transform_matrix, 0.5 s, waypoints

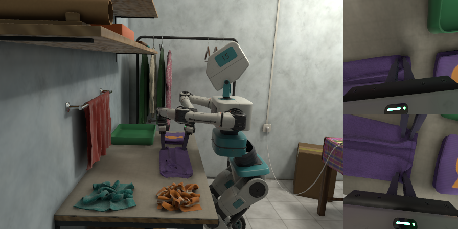R 320 -120 738, 20 -1 -98, 4 -100 2, 15. L 463 -116 737, -6 -1 -100, 4 -100 0, 15. Base. Camera 407 1674 1349, 0 -98 -20, -100 -1 3
right matrix: 0.980 0.041 0.196 0.320 0.044 -0.999 -0.009 -0.120 0.196 0.018 -0.980 0.738; gripper: 0.015
left matrix: 0.997 0.043 -0.063 0.463 0.042 -0.999 -0.007 -0.116 -0.063 0.004 -0.998 0.737; gripper: 0.015
base: 0.000 0.000 0.000

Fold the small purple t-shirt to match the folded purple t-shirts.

right matrix: 0.980 0.046 0.195 0.319 0.040 -0.999 0.036 -0.125 0.197 -0.027 -0.980 0.743; gripper: 0.025
left matrix: 0.998 0.043 -0.044 0.462 0.044 -0.999 0.027 -0.119 -0.043 -0.028 -0.999 0.741; gripper: 0.026
